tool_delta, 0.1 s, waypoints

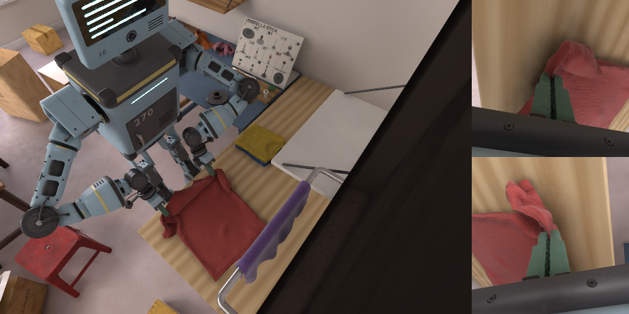R -336 1017 447, 34 91 -26, -64 42 65, 2. L -152 1019 641, 31 90 -30, 66 -43 -62, 3. Base. Camera 1854, -3 81 58, 100 4 0

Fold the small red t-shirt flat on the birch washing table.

R499532510495503498498 L503466510506500500497 B500500500
